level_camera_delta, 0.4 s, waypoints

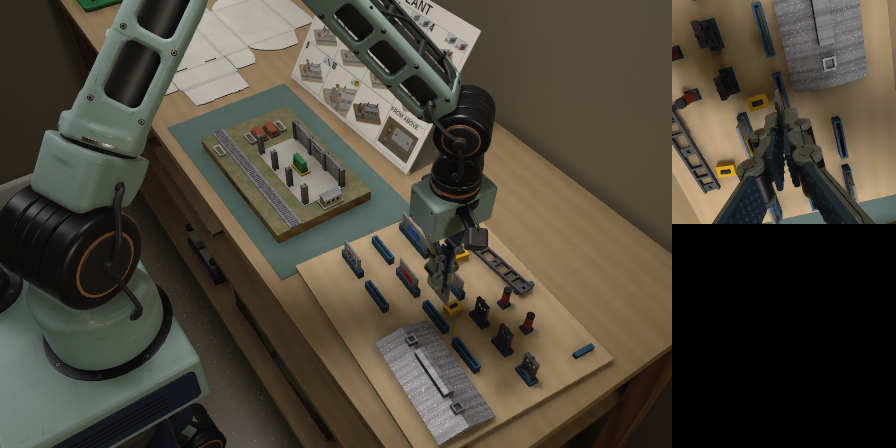R 137 752 598, -1 100 0, -88 -1 -47, 2. Base. Camera 871, -2 73 68, 100 2 0

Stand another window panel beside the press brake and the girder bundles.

R405487622501497500498 B500500500
